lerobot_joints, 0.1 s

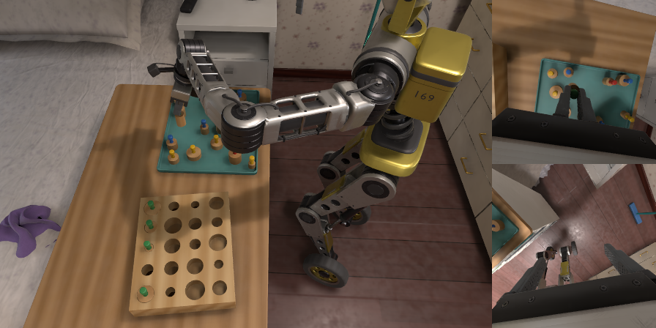R joints -26 132 30 115 124 -73 40, 380 -270 250, 0 0 -100, 0 -100 0, 110. L joints 98 51 -99 93 -101 79 -116, 541 294 168, 29 11 -95, 37 -93 0, 14. Torso joints 418. Base. Camera 13 878 923, 28 -53 -80, -89 -46 -1
{"right_j1.pos": -25.7, "right_j2.pos": 131.9, "right_j3.pos": 30.2, "right_j4.pos": 114.8, "right_j5.pos": 123.7, "right_j6.pos": -73.3, "right_j7.pos": 40.1, "right_grip.pos": 100, "left_j1.pos": 98.4, "left_j2.pos": 51.5, "left_j3.pos": -99.0, "left_j4.pos": 92.6, "left_j5.pos": -101.1, "left_j6.pos": 79.2, "left_j7.pos": -115.8, "left_grip.pos": 13, "t1.pos": 418.2, "forward.pos": 0.0, "left.pos": 0.0, "turn_left.pos": 0.0}

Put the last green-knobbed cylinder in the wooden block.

{"right_j1.pos": -25.7, "right_j2.pos": 132.0, "right_j3.pos": 30.2, "right_j4.pos": 114.8, "right_j5.pos": 123.6, "right_j6.pos": -73.3, "right_j7.pos": 40.2, "right_grip.pos": 100, "left_j1.pos": 98.8, "left_j2.pos": 59.8, "left_j3.pos": -98.9, "left_j4.pos": 95.5, "left_j5.pos": -102.1, "left_j6.pos": 80.1, "left_j7.pos": -115.3, "left_grip.pos": 0, "t1.pos": 418.2, "forward.pos": 0.0, "left.pos": 0.1, "turn_left.pos": 0.0}
